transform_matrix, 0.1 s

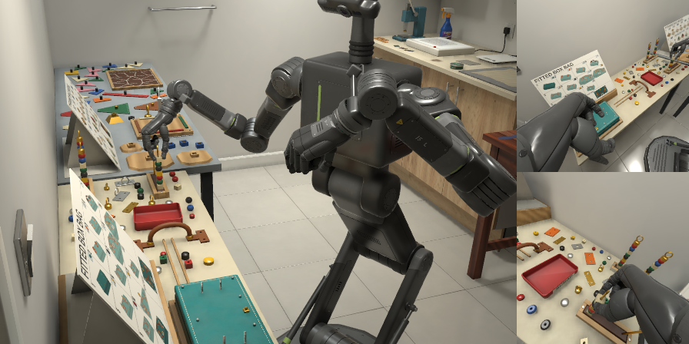R 287 -536 139, 8 26 -96, 95 -30 0, 6, tips 15 32 125, 15 62 126, 6 43 74, -10 40 66, -21 39 60. L 429 202 375, -27 -28 -92, -76 65 2, 29, tips 15 -16 124, 15 -78 125, 6 -44 74, -10 -41 66, -22 -39 59. Base. Camera 1232 872 826, -64 -65 -41, -71 70 1
right matrix: 0.292 0.953 0.081 0.287 0.916 -0.303 0.262 -0.536 0.274 -0.002 -0.962 0.139; gripper: 0.006; thumb: 0.015 0.032 0.125; index: 0.015 0.062 0.126; middle: 0.006 0.043 0.074; ring: -0.010 0.040 0.066; little: -0.021 0.039 0.060
left matrix: -0.595 -0.756 -0.272 0.429 -0.703 0.654 -0.281 0.202 0.390 0.024 -0.920 0.375; gripper: 0.029; thumb: 0.015 -0.016 0.124; index: 0.015 -0.078 0.125; middle: 0.006 -0.044 0.074; ring: -0.010 -0.041 0.066; little: -0.022 -0.039 0.059
base: 0.000 0.000 0.000

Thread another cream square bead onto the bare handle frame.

right matrix: 0.324 0.942 0.090 0.288 0.905 -0.336 0.259 -0.536 0.274 -0.002 -0.962 0.140; gripper: 0.000; thumb: 0.016 0.041 0.121; index: 0.017 0.052 0.122; middle: 0.006 0.043 0.072; ring: -0.010 0.040 0.064; little: -0.021 0.040 0.058
left matrix: -0.595 -0.756 -0.273 0.429 -0.702 0.654 -0.281 0.202 0.392 0.025 -0.920 0.375; gripper: 0.030; index: 0.015 -0.077 0.125; middle: 0.006 -0.043 0.074; ring: -0.010 -0.041 0.065; little: -0.021 -0.039 0.059
